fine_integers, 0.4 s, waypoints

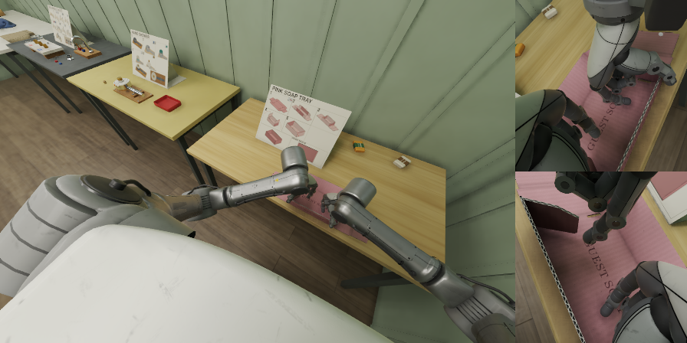R 483 -101 833, -37 -17 -91, 82 40 -41, 45, tips 12 7 134, 17 90 134, 7 47 80, -11 43 72. L 479 27 891, -27 9 -96, -75 60 27, 58, tips 10 -1 134, 17 -103 135, 7 -47 81, -11 -43 72. Base. Camera 114 34 1524, 52 27 -81, 46 -89 0
48320,-10070,83289,-15161,-24291,5177,4520,1151,727,13373,1672,9028,13367,672,4707,8028,-1104,4345,7172,47950,2748,89106,12824,-26189,-2980,5787,1049,-90,13353,1748,-10268,13544,655,-4725,8059,-1075,-4341,7185,0,0,0

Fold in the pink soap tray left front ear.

48324,-10517,82089,-15144,-24058,5602,6024,1255,1051,13274,1368,12394,12751,668,4706,7990,-1094,4380,7158,55776,2820,92606,16019,-23256,-2571,7297,918,1001,13353,1643,-11167,13439,656,-4726,8067,-1117,-4303,7159,-20,3,5
